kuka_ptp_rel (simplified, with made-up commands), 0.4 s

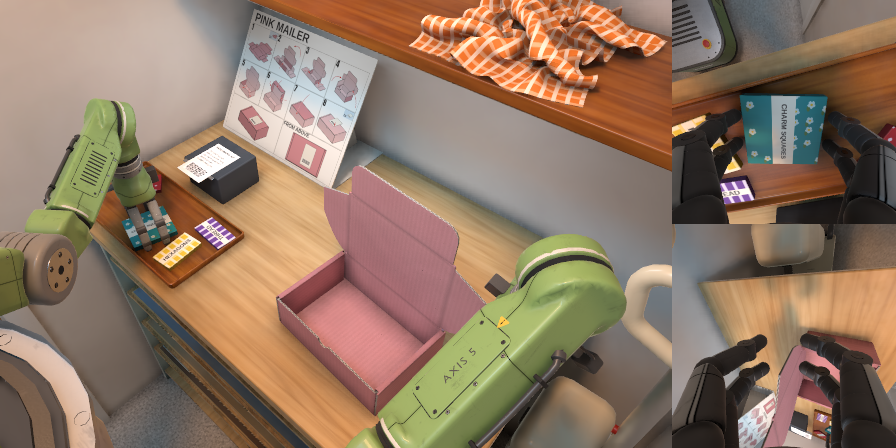R joints 12 -6 58 70 153 127 -49, 584 -226 991, 38 23 -90, -92 8 -37, 36, tips 18 -26 147, 18 26 146, -18 26 147, -18 -26 147. L joints 38 2 36 63 135 126 -8, 428 474 818, 0 0 -100, 26 96 0, 97, tips 18 57 147, 18 -56 146, -18 -58 146, -18 56 146. Torso joints 740. Base. Camera 147 -325 1580, 51 48 -71, 68 -73 0

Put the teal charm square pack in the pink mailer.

L: GRIP(85.4)
L: SET_thumb({thumb_x 0.0, thumb_y -3.5, thumb_z 0.0})
L: SET_index({index_x 0.0, index_y 3.4, index_z -0.2})
L: SET_middle({middle_x 0.0, middle_y 6.0, middle_z -0.3})
L: SET_ring({ring_x 0.0, ring_y -4.4, ring_z -0.2})
